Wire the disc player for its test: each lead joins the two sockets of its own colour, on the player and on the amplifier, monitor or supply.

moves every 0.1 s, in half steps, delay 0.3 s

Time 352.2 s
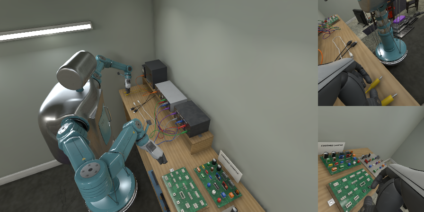C539 R491681369515598514568500427011t517528606i518566608m507543574e443623313 L410725588474596513467478592007t518469606i518437607m506457574e375638566

L504520489492500498500
L502514494
hold
Li500499501e492508498
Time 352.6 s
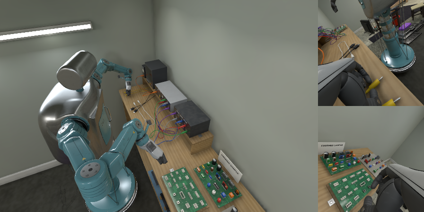C539 R491681369515598514568500427011t517528606i518566608m507543574e443623313 L411732585479598500466493594007t518469606i518437607m506457574e379645566

hold
Le490510497
Li499498502
Li499498502e490512497
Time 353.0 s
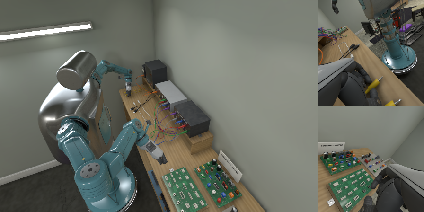C539 R491681369515598514568500427011t517528606i518566608m507543574e443623313 L411733584479598497466495594007t518469606i518437607m506457574e380647565

hold
L500504500e490516497
Le487518494
Le487522494
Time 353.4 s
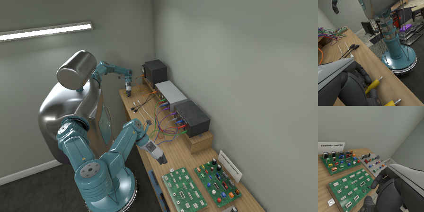C539 R491682369515598514568500427011t517528606i518566608m507543574e443622313 L411733584479598497466495594007t518469606i518437607m506457574e378649565

Li499497502e489524494
Le490528492
Le489532490
Le489536488
